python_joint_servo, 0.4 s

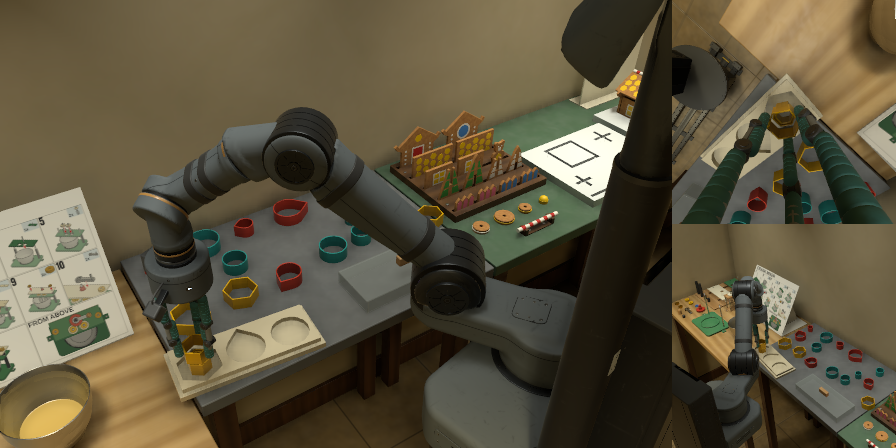R joints -21 -17 40 86 -17 64 37, 534 318 75, -1 0 -100, 28 96 0, 45. Torso joints 722. Base. Camera -233 677 944, 59 -53 -61, -68 -73 -2
arm.servo_j([-0.369, -0.300, 0.693, 1.503, -0.293, 1.114, 0.649])
arm.gripper.move(0.045)
torso.move(0.722)
base.move(0.000, 0.000, 0.000)

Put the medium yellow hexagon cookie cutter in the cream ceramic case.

arm.servo_j([-0.365, -0.303, 0.714, 1.513, -0.281, 1.076, 0.650])
arm.gripper.move(0.042)
